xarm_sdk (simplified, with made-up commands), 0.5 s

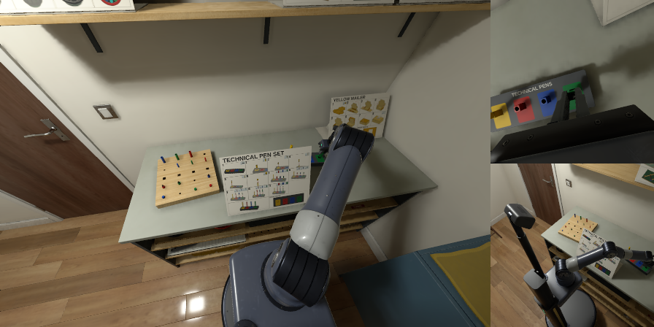R 621 -429 902, 35 -5 -93, -11 -99 1, 14. Base. Head -9 49. Camera 18 139 1598, 64 -11 -76, -16 -99 0
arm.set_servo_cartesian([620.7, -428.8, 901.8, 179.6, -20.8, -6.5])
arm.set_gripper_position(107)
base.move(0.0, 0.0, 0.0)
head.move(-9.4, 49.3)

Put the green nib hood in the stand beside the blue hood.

arm.set_servo_cartesian([620.8, -426.8, 900.3, 179.6, -20.8, -6.5])
arm.set_gripper_position(0)
